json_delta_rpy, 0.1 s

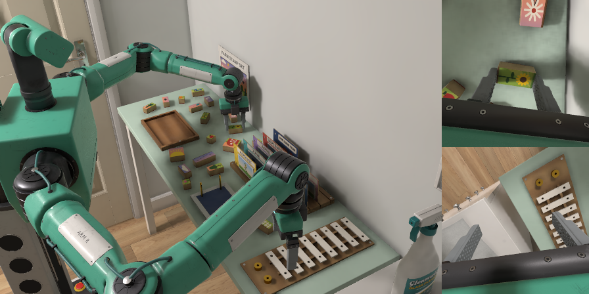R 601 -400 220, 0 0 -100, 0 100 0, 110. L 628 431 30, 1 0 -100, 100 -5 1, 54. Base. Camera 393 -1112 1004, 9 82 -57, 99 -15 -6

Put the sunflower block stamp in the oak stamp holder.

{"left": {"position": {"x": 0.2, "y": -0.6, "z": 10.1}, "grip": 0.43}}
